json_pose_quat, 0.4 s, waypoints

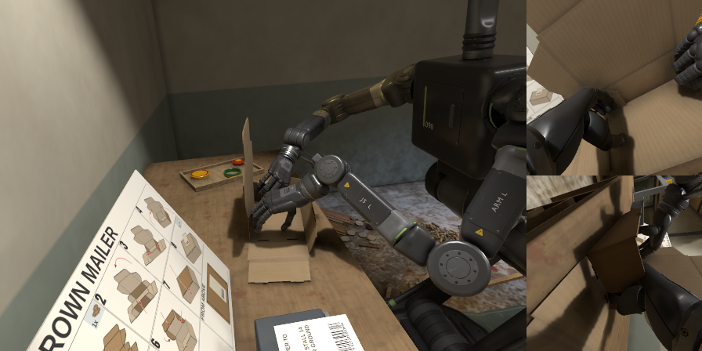R 521 -149 817, 66 2 -75, 4 100 6, 0, tips 13 44 122, 17 57 126, 5 54 125, -12 50 122, -28 50 109. L 526 25 829, 25 -18 -95, -96 7 -26, 51, tips 15 -13 124, 22 -80 125, 3 -79 125, -13 -81 122, -27 -83 109. Base. Camera 595 757 1277, -7 -92 -39, -99 10 -6
{"right": {"position": [0.521, -0.149, 0.817], "rotation": [0.353, 0.027, 0.935, 0.022], "gripper": 0.000, "thumb": [0.013, 0.044, 0.122], "index": [0.017, 0.057, 0.126], "middle": [0.005, 0.054, 0.125], "ring": [-0.012, 0.050, 0.122], "little": [-0.028, 0.050, 0.109]}, "left": {"position": [0.526, 0.025, 0.829], "rotation": [0.032, -0.664, 0.732, -0.150], "gripper": 0.051, "thumb": [0.015, -0.013, 0.124], "index": [0.022, -0.080, 0.125], "middle": [0.003, -0.079, 0.125], "ring": [-0.013, -0.081, 0.122], "little": [-0.027, -0.083, 0.109]}, "base": [0.000, 0.000, 0.000]}

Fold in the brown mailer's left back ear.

{"right": {"position": [0.520, -0.153, 0.799], "rotation": [0.360, 0.027, 0.933, 0.018], "thumb": [0.019, 0.074, 0.104], "index": [0.020, 0.034, 0.116], "middle": [0.004, 0.044, 0.121], "ring": [-0.011, 0.046, 0.120], "little": [-0.027, 0.050, 0.108]}, "left": {"position": [0.498, 0.021, 0.877], "rotation": [-0.017, -0.588, 0.802, -0.101], "gripper": 0.013, "thumb": [0.017, -0.044, 0.118], "index": [0.021, -0.063, 0.123], "middle": [0.004, -0.070, 0.124], "ring": [-0.013, -0.076, 0.122], "little": [-0.027, -0.078, 0.109]}}
